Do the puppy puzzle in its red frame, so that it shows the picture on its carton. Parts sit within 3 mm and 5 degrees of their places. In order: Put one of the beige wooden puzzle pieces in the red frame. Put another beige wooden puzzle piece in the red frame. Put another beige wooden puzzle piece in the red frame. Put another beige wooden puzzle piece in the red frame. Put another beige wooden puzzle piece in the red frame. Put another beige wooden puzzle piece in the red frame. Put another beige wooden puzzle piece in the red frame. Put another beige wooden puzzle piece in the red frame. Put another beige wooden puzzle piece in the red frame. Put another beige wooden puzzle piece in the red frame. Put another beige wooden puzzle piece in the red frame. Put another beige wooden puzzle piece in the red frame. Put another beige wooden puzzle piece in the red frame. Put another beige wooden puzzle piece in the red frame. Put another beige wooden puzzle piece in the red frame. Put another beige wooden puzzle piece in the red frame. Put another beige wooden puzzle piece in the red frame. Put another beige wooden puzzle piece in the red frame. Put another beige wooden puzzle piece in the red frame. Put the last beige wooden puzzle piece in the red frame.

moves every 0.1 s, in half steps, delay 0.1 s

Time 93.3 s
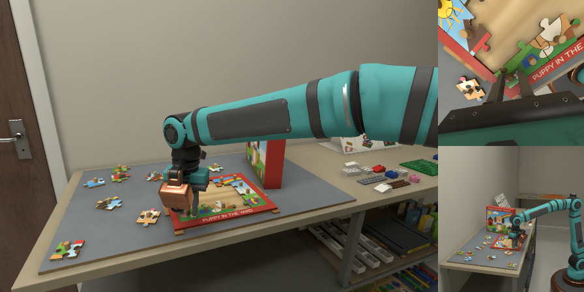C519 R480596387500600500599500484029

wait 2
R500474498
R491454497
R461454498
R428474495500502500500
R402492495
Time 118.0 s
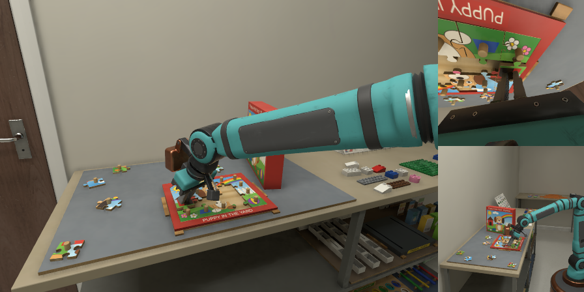C519 R475592400463586536431500428011

hold
R503496497499498499500
R503496497496498498500
R503500497494498497500
R501504499496500496500
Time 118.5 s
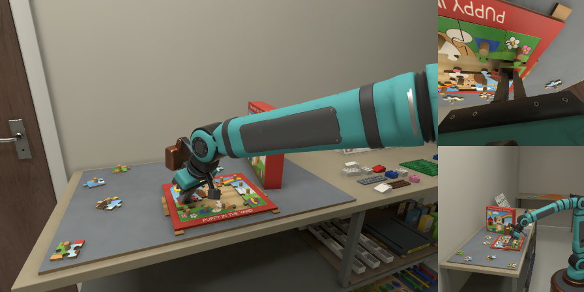C519 R476592400463586534432500427011

R501504499
hold
R500498500
R499496501
hold
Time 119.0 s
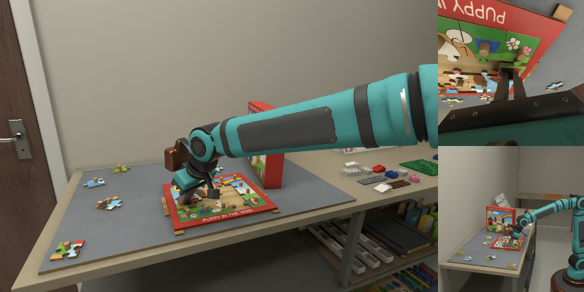C519 R475593400465587533432500427011

hold
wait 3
R502498496
R503498494
R503500494504502504500
R504500496507502507500
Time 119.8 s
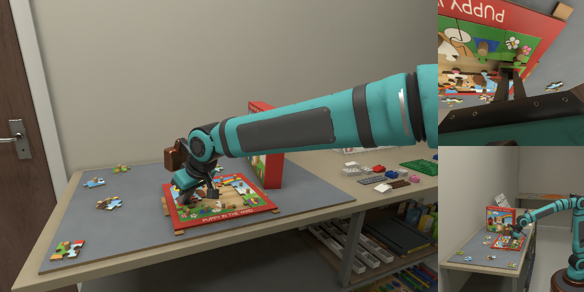C519 R475593400465587534432500427011

R503504497511500512500
R503506497511500512500
R503504497508500509500
hold
hold
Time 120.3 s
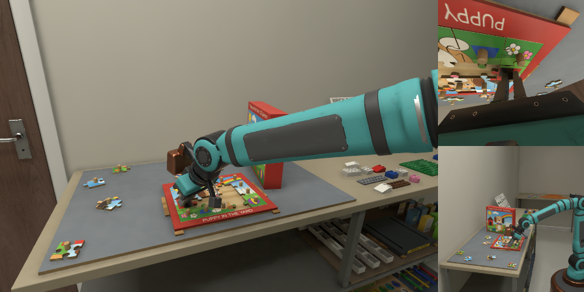C519 R475595400458582540431500427011

hold
R501498499500500500518
hold
hold
hold
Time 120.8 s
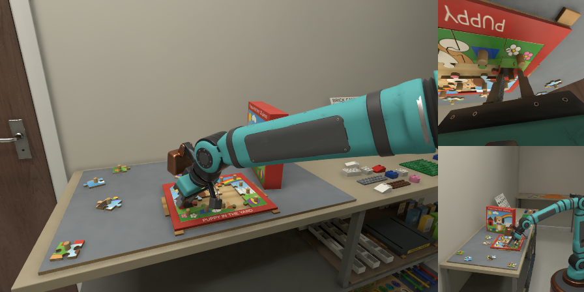C519 R475595400458582540431500427029

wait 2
R500474500
R491454503
R463450516499502499500
R430468531496504496500
R399486544494506494500
R383494549493508493500
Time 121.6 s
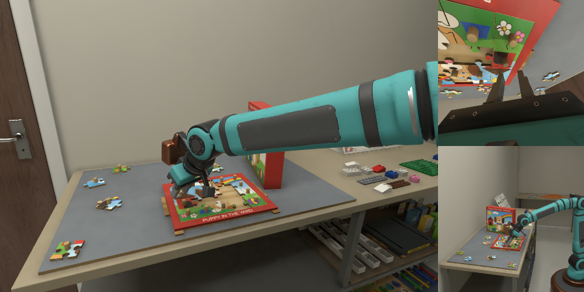C519 R467588403461583539430500429029

R378496550493510493500
R377496553493510493500
R377498554493508496500
R378496553493508496500
R377498553493508493500
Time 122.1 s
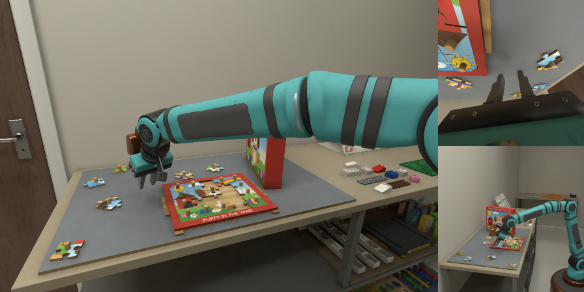C519 R439588416468588536425500434029

R376496554492510493500
R375498554492508494500
R379496553494508495500
R382498552494508495500
R389498548494508495500
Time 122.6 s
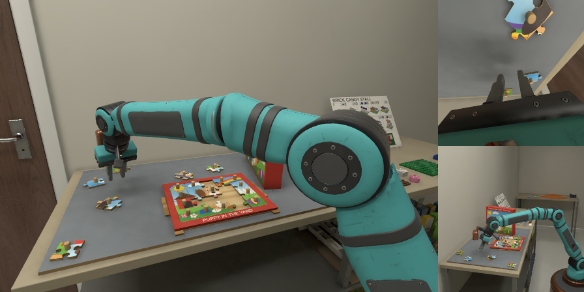C519 R410588429476592532421500439029

R404500540495506496500
R425500531496506499500
R455496517
hold
R500494500500500500500
